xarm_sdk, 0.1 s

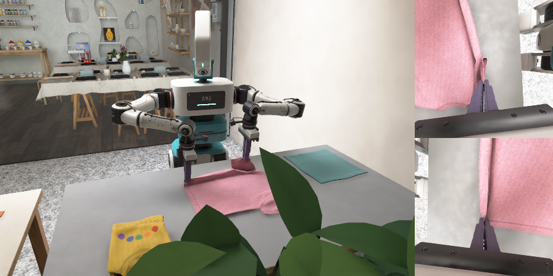R 419 -154 821, -8 -1 -100, 99 9 -8, 3. L 361 150 871, -10 0 -100, -99 -9 10, 4. Base. Camera 1498 -323 1478, -90 22 -38, 24 97 0
right.set_servo_cartesian([419.5, -153.6, 821.1, -175.4, -0.1, 95.2])
right.set_gripper_position(20)
left.set_servo_cartesian([361.3, 149.9, 870.5, 174.5, 0.3, -84.8])
left.set_gripper_position(29)
base.move(0.0, 0.0, 0.0)

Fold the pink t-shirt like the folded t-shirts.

right.set_servo_cartesian([427.0, -153.2, 824.1, -174.4, 0.1, 95.2])
right.set_gripper_position(8)
left.set_servo_cartesian([390.3, 152.4, 878.5, 173.0, -0.1, -84.8])
left.set_gripper_position(40)
base.move(-0.1, 0.0, 0.0)
